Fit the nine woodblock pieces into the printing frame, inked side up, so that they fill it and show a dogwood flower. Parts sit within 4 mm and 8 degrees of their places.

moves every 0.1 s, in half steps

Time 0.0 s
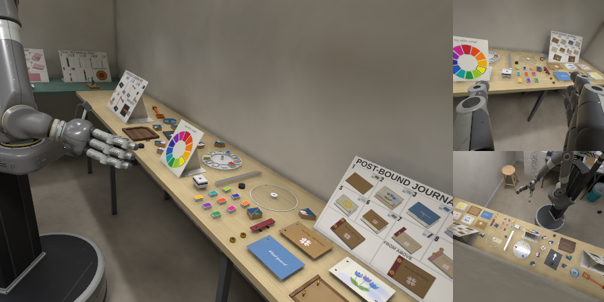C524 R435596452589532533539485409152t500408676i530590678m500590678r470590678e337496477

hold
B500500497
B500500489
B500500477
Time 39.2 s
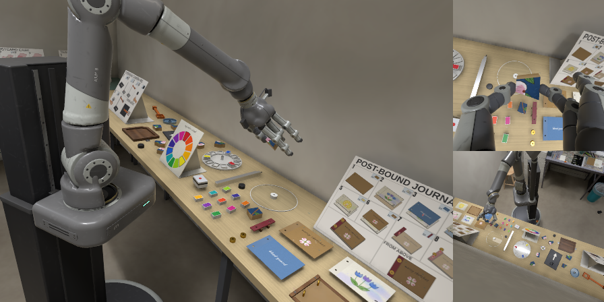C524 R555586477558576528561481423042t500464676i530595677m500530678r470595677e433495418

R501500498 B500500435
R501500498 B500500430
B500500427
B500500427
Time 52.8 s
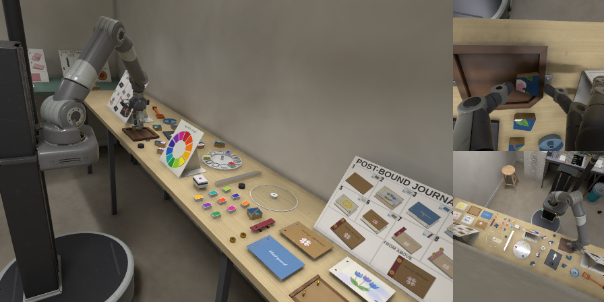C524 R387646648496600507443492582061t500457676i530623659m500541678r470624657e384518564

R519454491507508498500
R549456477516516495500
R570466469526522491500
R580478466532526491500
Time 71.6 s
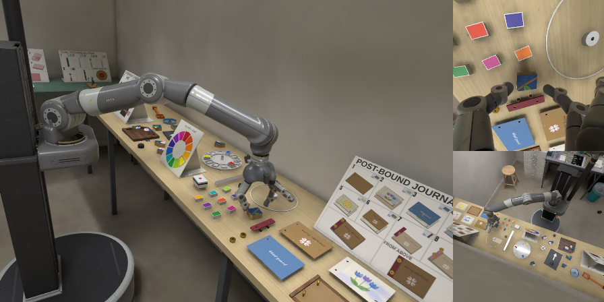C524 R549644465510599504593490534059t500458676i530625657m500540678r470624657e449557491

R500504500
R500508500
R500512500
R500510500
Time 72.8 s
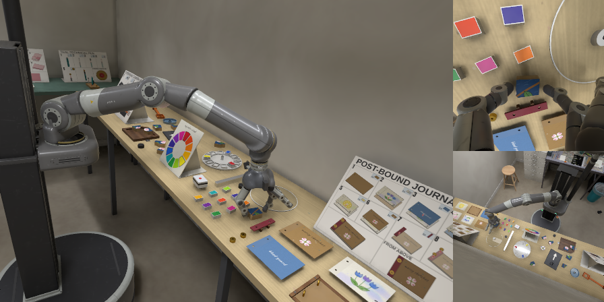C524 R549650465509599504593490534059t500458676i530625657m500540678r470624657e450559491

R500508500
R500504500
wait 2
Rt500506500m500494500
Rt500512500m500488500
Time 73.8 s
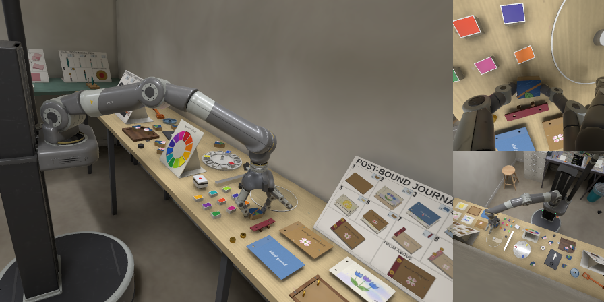C524 R549651465509600503593490534044t500465676i530625657m500533679r470624657e450560491

Rt500506498i500493506m500487496r500493506
Rt500508498i500493506m500485496r500493506
Rt500510498i500492506m500485496r500492506
Ri500492506r500492506
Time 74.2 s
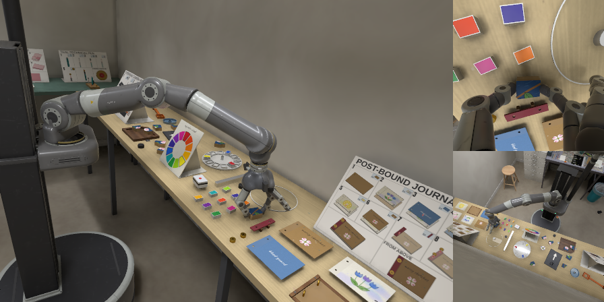C524 R549651465509600503593490534043t500465676i530617663m500531678r470616664e450560491

Ri500492506r500492506
Ri500492505r500492505
Ri500492505r500492505
Ri500492505r500492505
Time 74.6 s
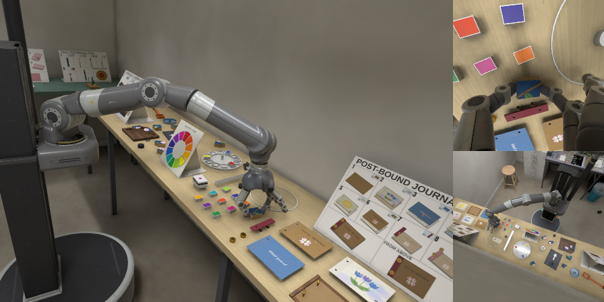C524 R549651465509600503593490534042t500465676i530608669m500531678r470607670e450560491

R500492500i500492505r500492505
R500480500i500492505r500493504
R498464499501498498500i500494503r500496502
R490452497499496497500
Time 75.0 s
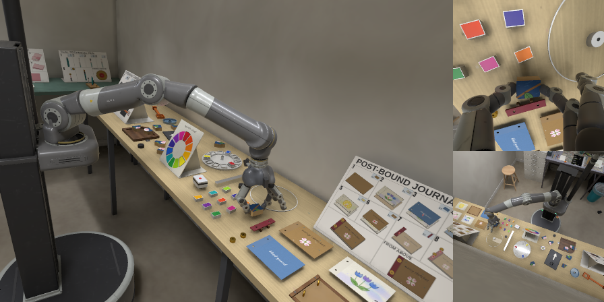C524 R549647465510599504593489535042t500465676i530599675m500531678r470599675e449557491

R467444498497494497500r500499500
R446440504497492495500i500498501r500498500
R432444510497490491500
R426452517495488490500i500497501r500497501
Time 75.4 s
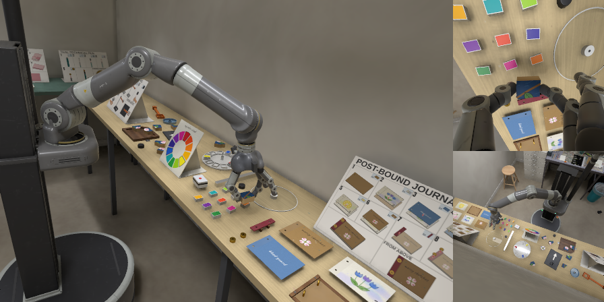C524 R536634466516599502590485542042t500465676i530596676m500531678r470597675e439537495

R421458524495486490500
R417460531493486487500
R412464533492486487500
R405466542490484484500
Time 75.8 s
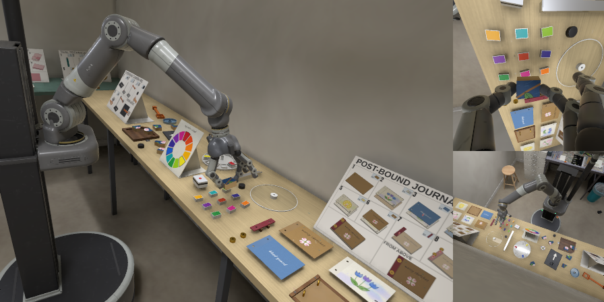C524 R518625473527596499582478553042t500465676i530594676m500531678r470595676e419515500

R401468549490482484500
R399470555492480487500
R401474557492480491500
R401478561493480496500
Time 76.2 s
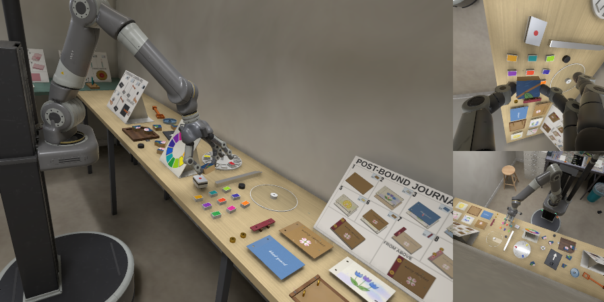C524 R497619485538593497570473566042t500465676i530594676m500531678r470595676e393501504

R403478564493478502500
R406480565494476506500
R410484566495478509500
R412486569496478513500
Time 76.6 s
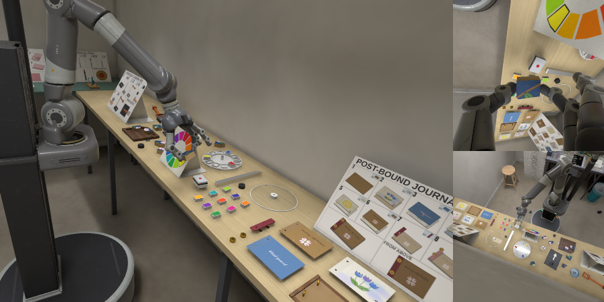C524 R476614500536593499558478578042t500465676i530594676m500531678r470595676e371496505

R411486571497476518500
R415488572498474518500
R419490573498474520500
R418492575498476520500
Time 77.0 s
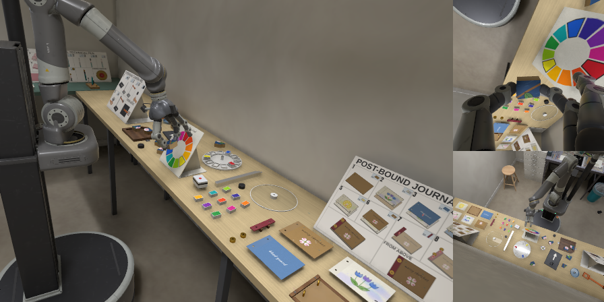C524 R457612516524597503544487589042t500465676i530594676m500531678r470595676e357495504

R419494578498476520500
R421494580496474520500
R423496581496474520500
R424498583497474518500
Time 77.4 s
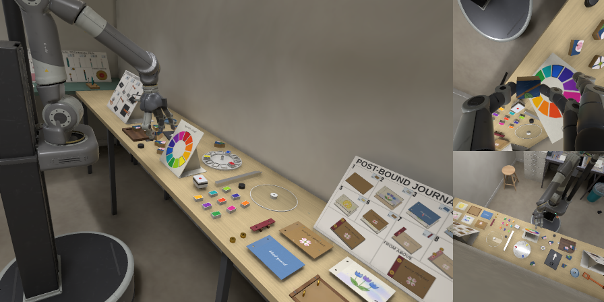C524 R441611531513599503529494595042t500465676i530594676m500531678r470595676e350496502

R423498585497474516500
R425500588498474512500
R426502590501474509500
R426504590502474507500
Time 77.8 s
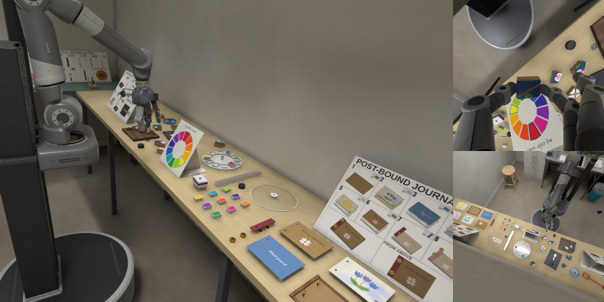C524 R423612552505600503508497600042t500465676i530594676m500531678r470595676e347496501

R426506590503474505500
R427508593503474503500
R430510596506476500500
R432510598508476500500
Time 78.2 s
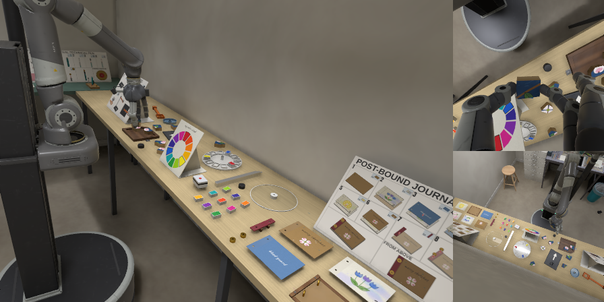C524 R407614572504600505488495599042t500465676i530594676m500531678r470595676e349496502

R434512597510476501500
R436516597510476501500
R438518600510476503500
R441520603508478502500
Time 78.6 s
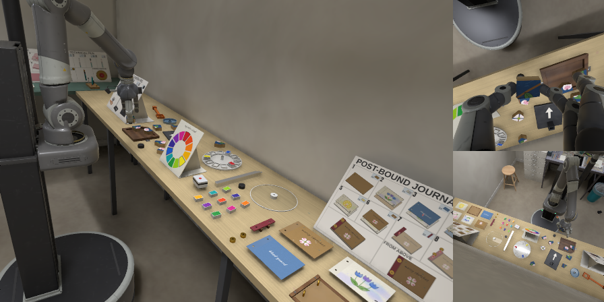C524 R395617591503599511472490596042t500465676i530594676m500531678r470595676e356495508

R446524605505478504500
R448528605505478504500
R452532609503480505500
R458536608499480504500
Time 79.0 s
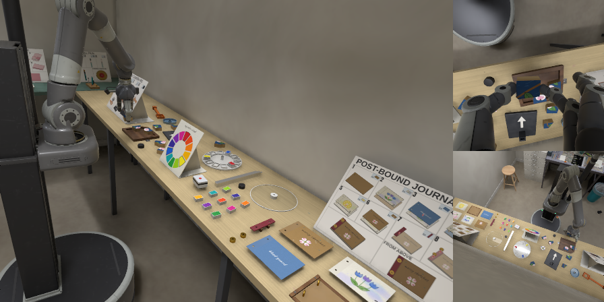C524 R382624616499599512456489589042t500465676i530594676m500531678r470595676e371497525

R464542610497482503500
R474548603497484503500
R486554592497486503500
R496554568497490503500
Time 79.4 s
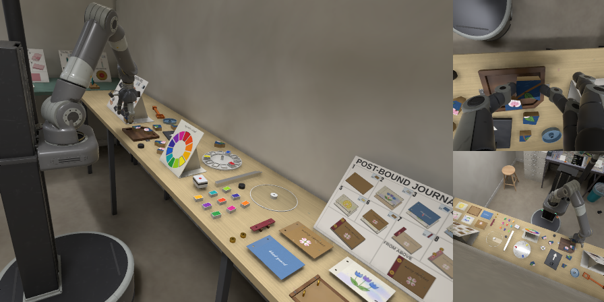C524 R377635637496600508446491583042t500465676i530594676m500531678r470595676e383508548

R501552544499492502500
R504540522
R502526507
R501514503
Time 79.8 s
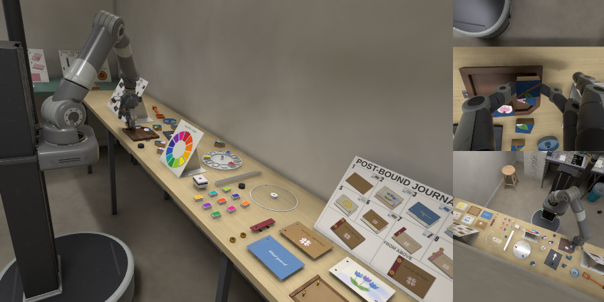C524 R377642641495600507443491582042t500465676i530594676m500531678r470595676e387514556

R502506501
hold
hold
hold
hold
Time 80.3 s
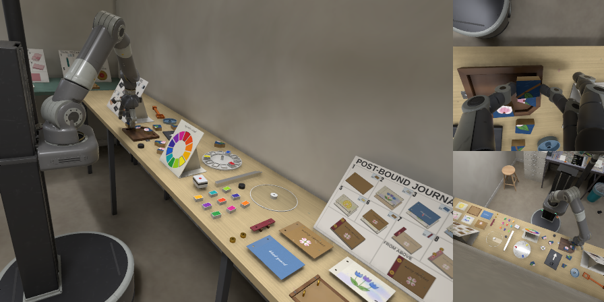C524 R378643641495600508444491582042t500465676i530594676m500531678r470595676e387514557

R501502498498500499500
R501504498498502499500
R501504498
R501504498
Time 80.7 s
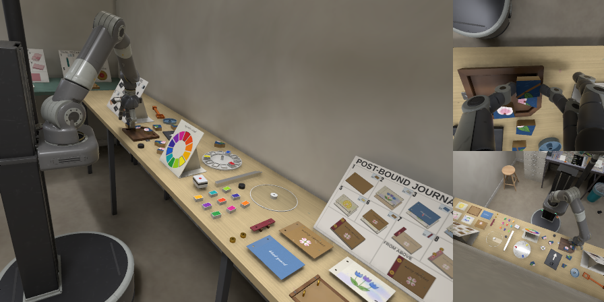C524 R378643640496600507444492583042t500465676i530594676m500531678r470595676e387514557

R501506498
R500510500
R502512501
R502510501
